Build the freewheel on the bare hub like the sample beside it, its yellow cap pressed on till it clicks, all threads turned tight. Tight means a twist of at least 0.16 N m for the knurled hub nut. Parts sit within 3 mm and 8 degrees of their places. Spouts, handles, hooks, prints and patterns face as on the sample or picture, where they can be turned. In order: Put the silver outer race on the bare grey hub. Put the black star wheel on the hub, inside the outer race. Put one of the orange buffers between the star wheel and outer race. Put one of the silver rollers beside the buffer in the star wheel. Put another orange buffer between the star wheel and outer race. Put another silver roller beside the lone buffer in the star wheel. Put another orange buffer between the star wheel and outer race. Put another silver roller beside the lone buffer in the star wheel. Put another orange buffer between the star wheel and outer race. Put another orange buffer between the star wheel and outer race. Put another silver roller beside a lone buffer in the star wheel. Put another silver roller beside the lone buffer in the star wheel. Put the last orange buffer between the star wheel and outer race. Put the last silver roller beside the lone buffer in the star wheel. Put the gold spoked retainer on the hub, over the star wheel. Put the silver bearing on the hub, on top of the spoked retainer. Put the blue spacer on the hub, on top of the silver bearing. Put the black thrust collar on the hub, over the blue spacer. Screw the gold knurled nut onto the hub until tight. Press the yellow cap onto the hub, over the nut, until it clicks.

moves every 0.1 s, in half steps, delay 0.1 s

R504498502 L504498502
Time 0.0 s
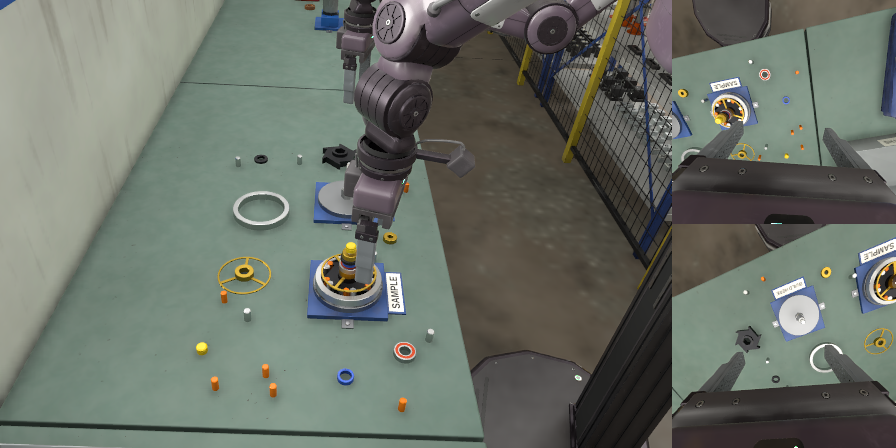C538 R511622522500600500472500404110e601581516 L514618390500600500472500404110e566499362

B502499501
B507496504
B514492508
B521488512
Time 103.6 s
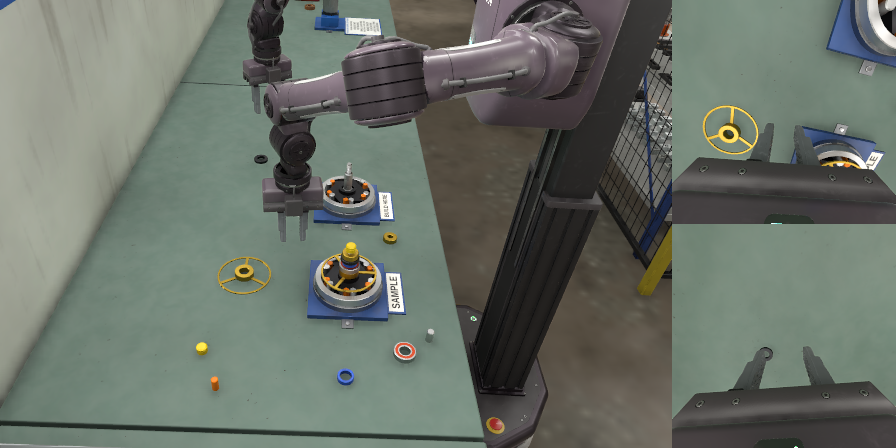C538 R459661570500600500586500550051e521562599 L481674458500600499598500517027e515566406

L472502407500464500500
L471502408500464500500
L472504407500464500500
L473504409498464501500
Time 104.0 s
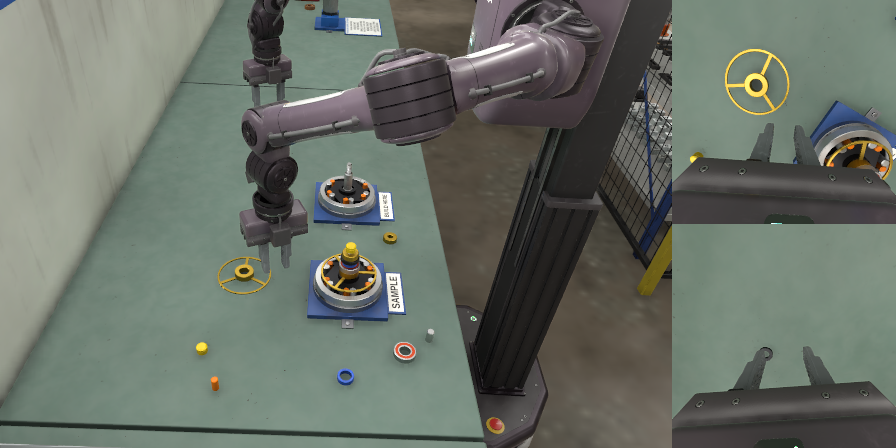C538 R459661570500600500586500550051e521561599 L474675434501600500588499547027e523566395

L473504409498464501500
L472502407501464502500
L471500408501464502500
L473502409498464501500
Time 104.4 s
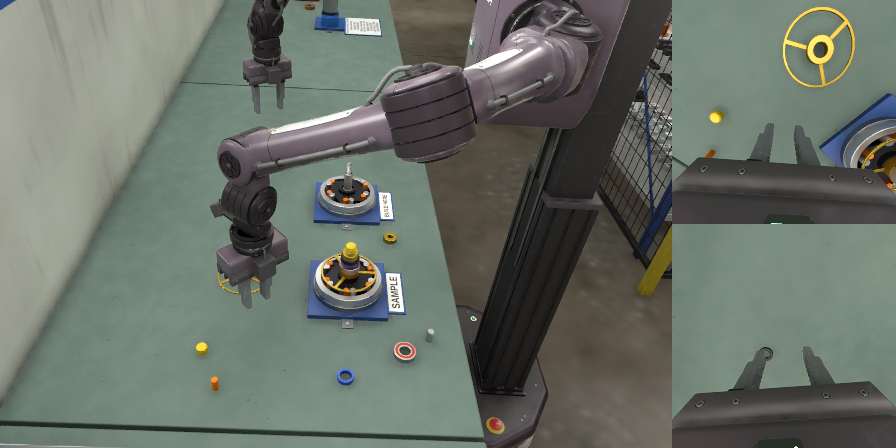C538 R459661570500600500586500550051e521561599 L467676414500600500572500569027e527568390

L475504410498464501500
L473502409500464500500
L472502410500464500500
L473502414498464501500
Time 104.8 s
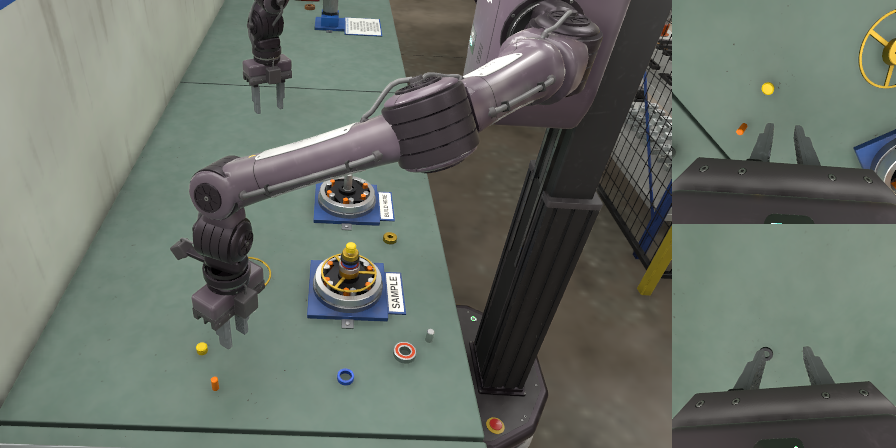C538 R459661570500600500586500550051e521561599 L462677396500600500553499585027e527570390

L478504431498470501500
L486506450498478501500
L494504474498488501500
hold
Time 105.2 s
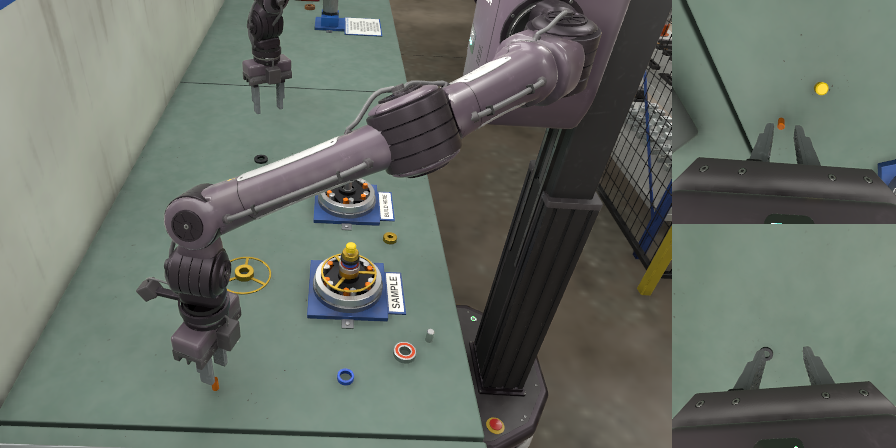C538 R459661570500600500586500550051e521561599 L457679382500600500534500594027e524575395

hold
hold
L503496500500500500500
L503502500
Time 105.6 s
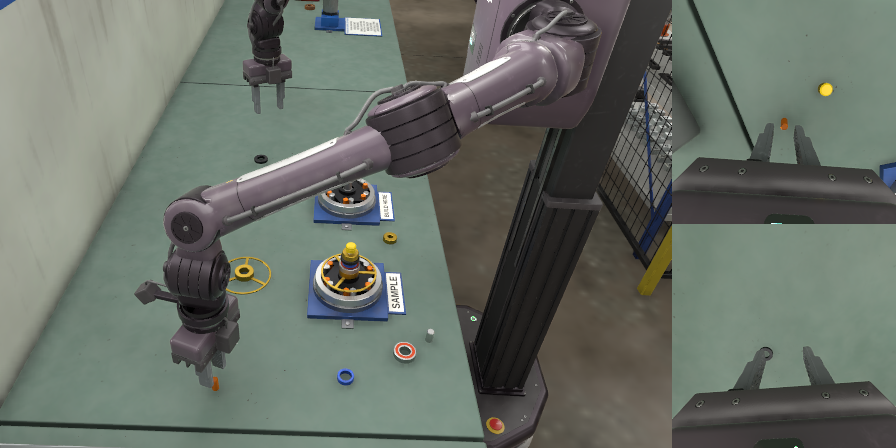C538 R459661570500600500586500550051e521561599 L457678382500600500534500594027e523575395

L502512503
L504518505
L504518505
L504512502
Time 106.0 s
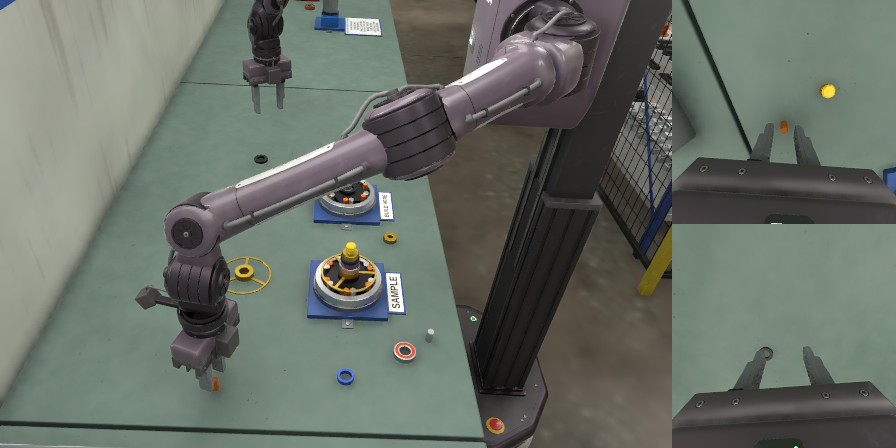C538 R459661570500600500586500550051e521561599 L457682382500600500534500594027e523576396

L504504502
hold
L504498502
L504498502500500500480
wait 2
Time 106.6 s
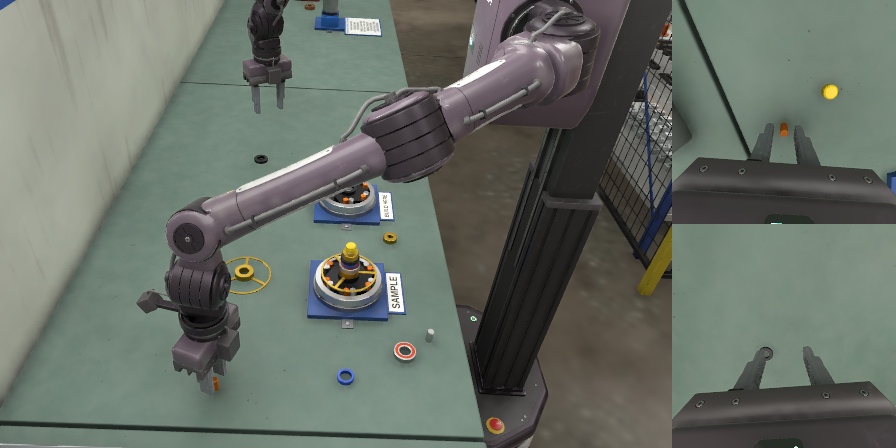C538 R459661570500600500586500550051e521561599 L457683382500600500534500594027e522578396

hold
hold
hold
L503490508
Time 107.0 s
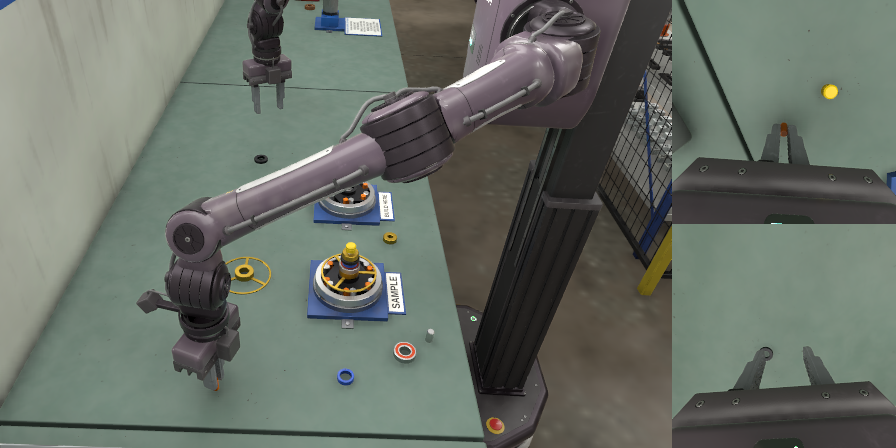C538 R459661570500600500586500550051e521561599 L457683382500600500534500594010e522578396

L509472524
L516460546500498500500
L524464573500496500500
L531474593500494500500
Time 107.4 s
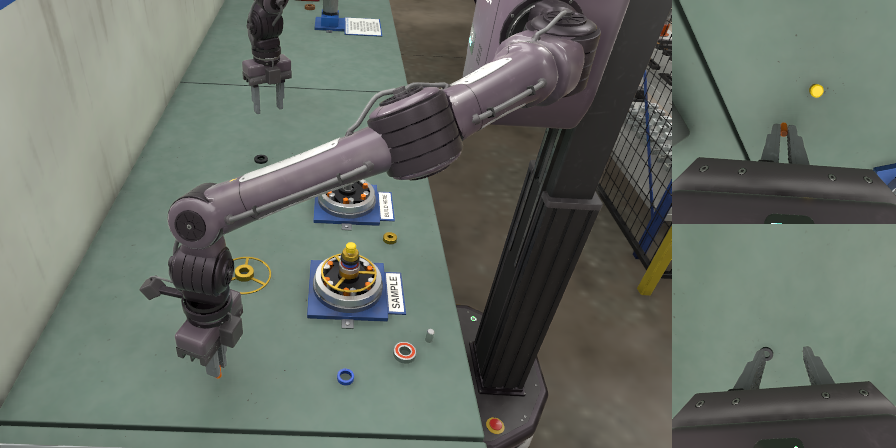C538 R459661570501600500586500550051e521561599 L458679387500600500534500594010e525574393

L532482602500492500500
L532488605500492500500
L532490605500494500500
L532490602502494499500
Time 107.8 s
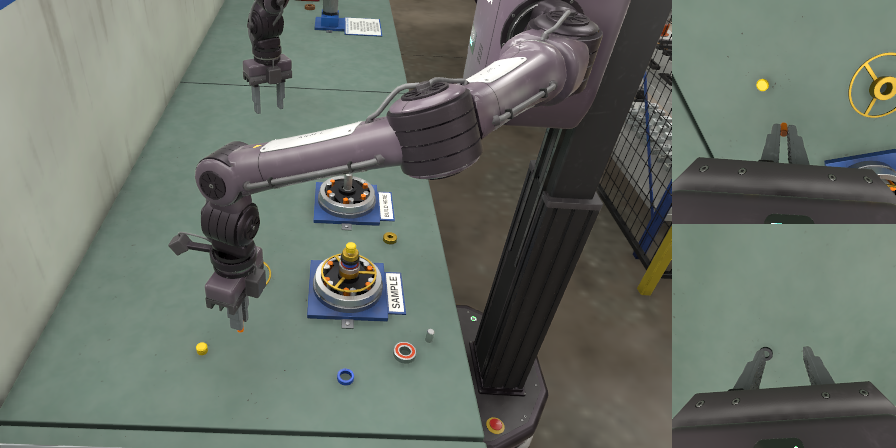C538 R459661570501600500586500550051e521561599 L465674411500600500528501596010e528571389

L532490602502494499500
L532490605500494500500
L534492604500494500500
L531492603500494500500
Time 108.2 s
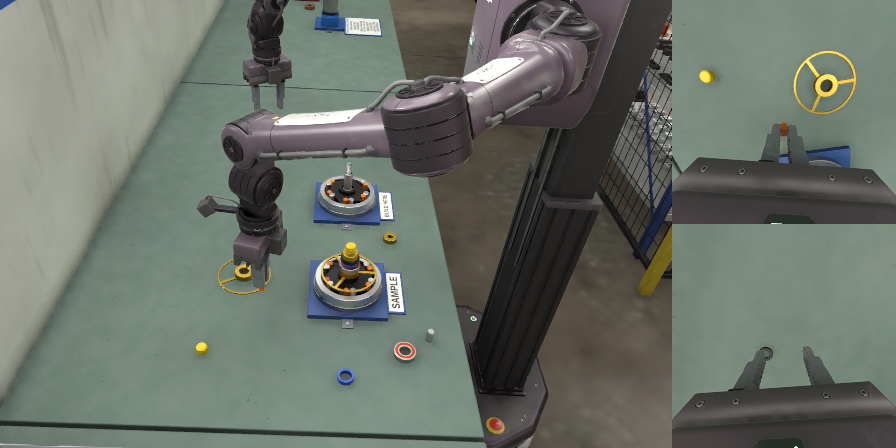C538 R459661570501600500586500550051e521561599 L471673431500600500524500597010e526572392

L532490602502492499500e463502540
L532490602502492499500
L532490602500494500500
L531488603500494500500
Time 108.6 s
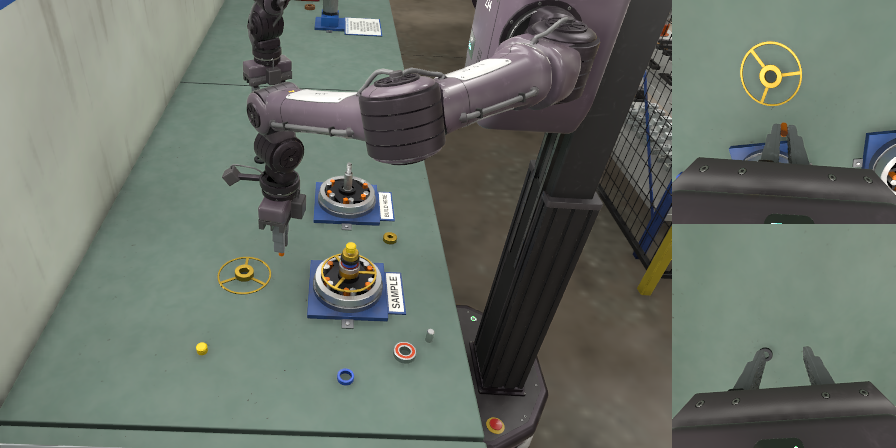C538 R459661570501600500586500550051e522563600 L479671456500600500518500598010e518573402

L532490602500494500500
L531492600500494500500e463502570
L531492600500492500500e462486581
L532492602500492500500e468486585
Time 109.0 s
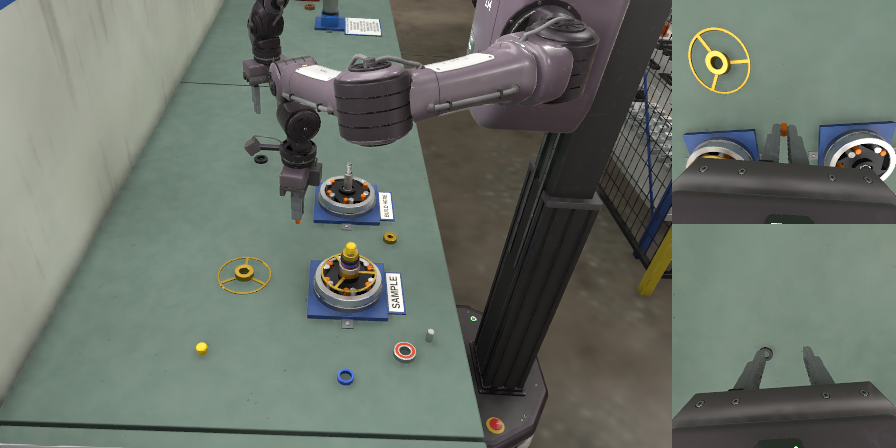C538 R459661570501600500586500550051e521562600 L485669476500600500515500599010e512574413

L534490601500494500500e473486588
Re495500494 L531490600500494500500e478486591
Re496506495 L530492599500494500500e484490592
Re497504492 L536490599503494500500e491486594
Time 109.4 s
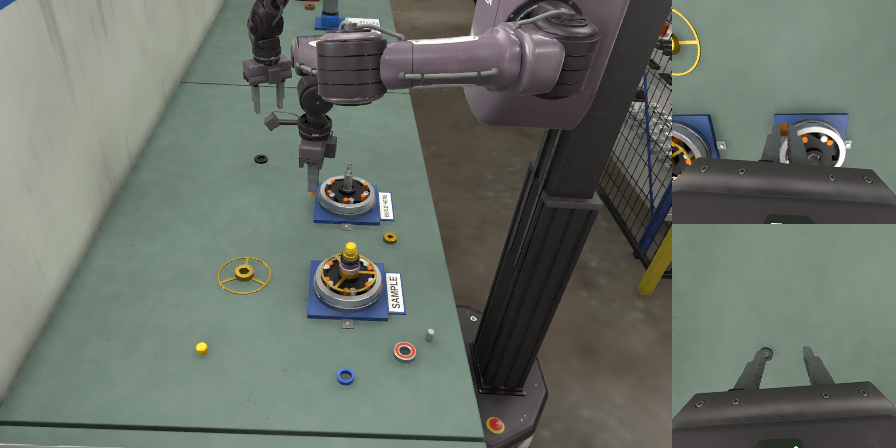C538 R459661570500600500586500550051e521562599 L492668501500600499508501600010e505570437

L541488597503492500500e498482591
L553488580500492500500e502482580
L571490548500494500500e504488550
L574502516500494500500
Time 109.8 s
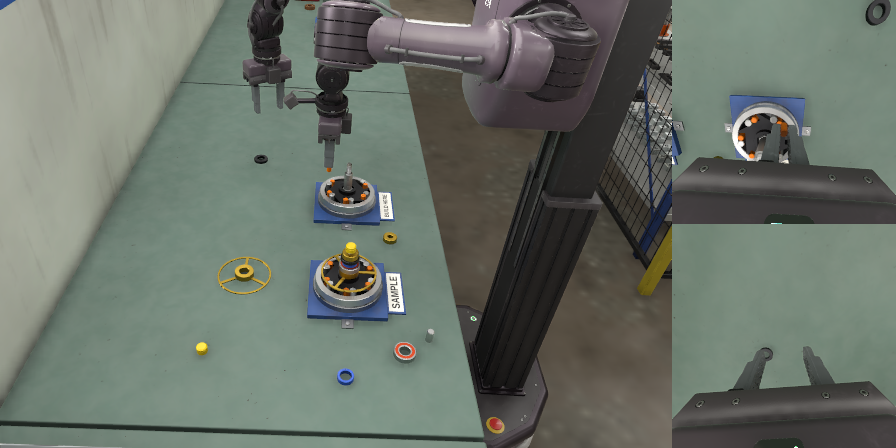C538 R459661570500600499586500550051e521561599 L500665519500600500503500600010e505567452

L549518494
L524526489
L508520491502498499500
hold
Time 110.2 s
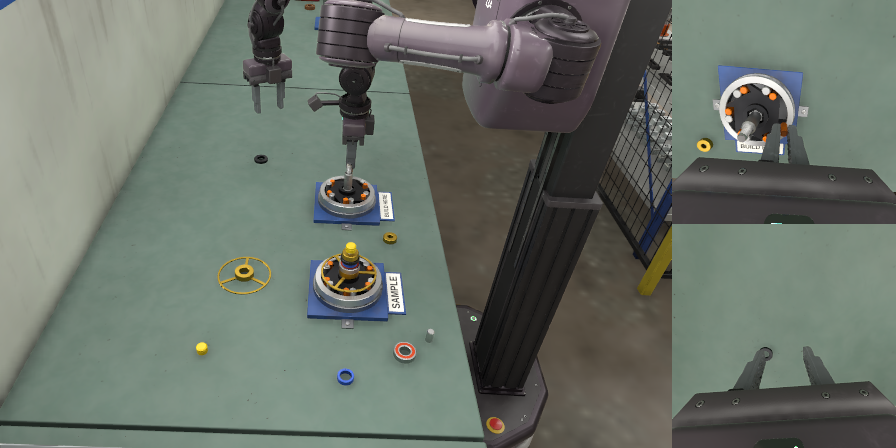C538 R459661570500600500586500550051e521562599 L511669520500600500501500600010e505570454

hold
L504498499
hold
hold
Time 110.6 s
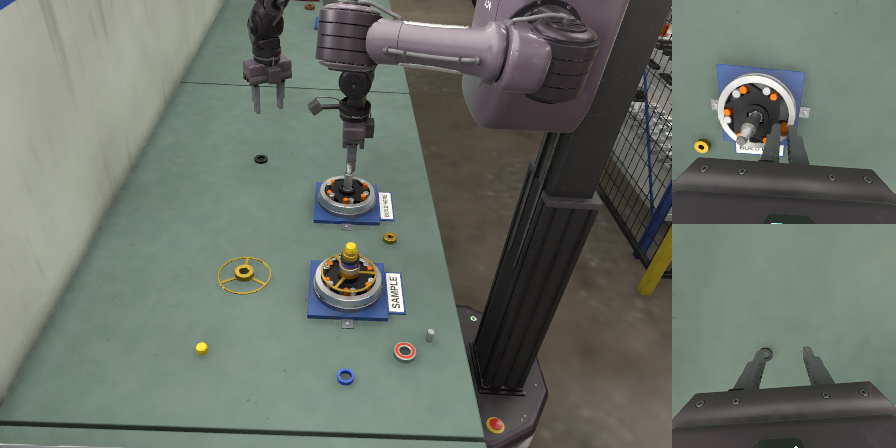C538 R459661570500600500586500550051e521562599 L511670520501600500500500600010e505570453

L503498498
hold
hold
L498500497
L495504497
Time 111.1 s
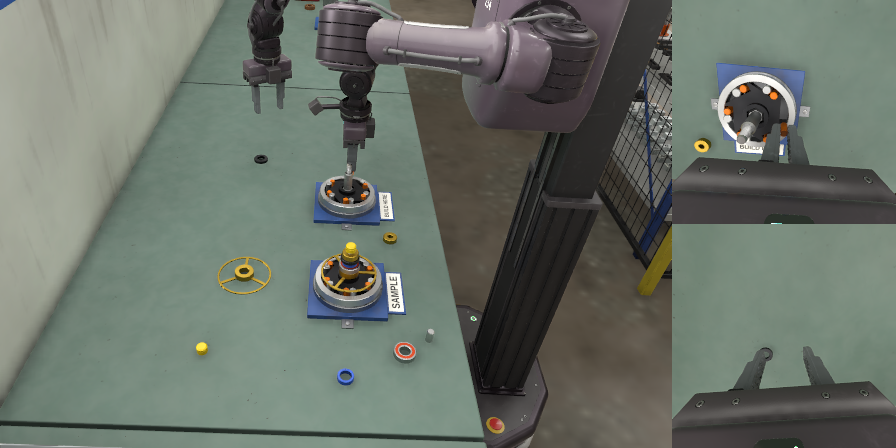C538 R459661570500600500586500550051e521562599 L511670520501600500500500600010e505570453

L498512497
L500518497
L502522499
L502522499
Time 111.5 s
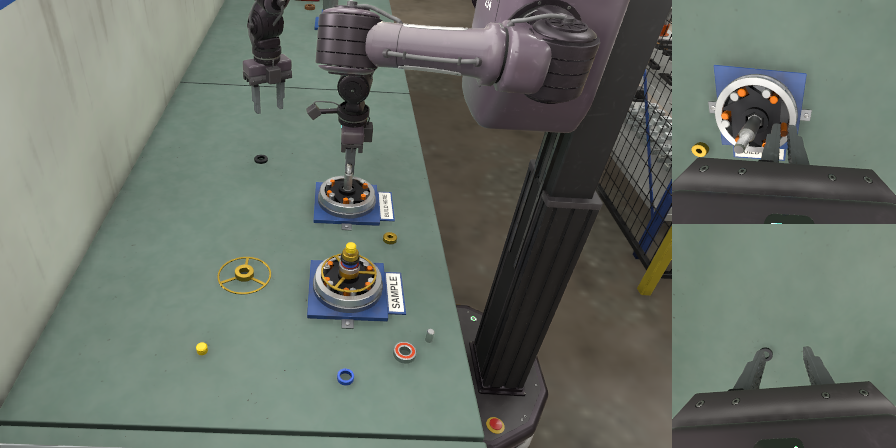C538 R459661570500600500586500550051e521562599 L511673520501600500500500600009e505571454

L503520498
L503518498
L502512499
hold
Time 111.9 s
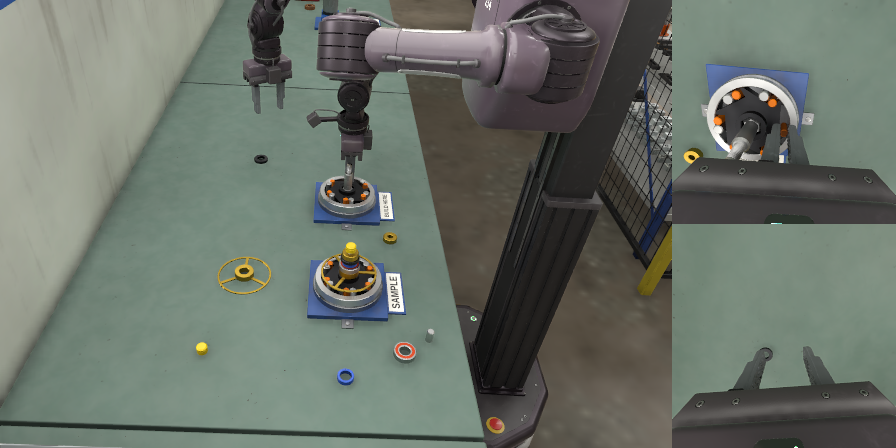C538 R459661570500600500586500550051e521562599 L511677520501600500500500600010e505574455

hold
L500500497500500500509
hold
hold
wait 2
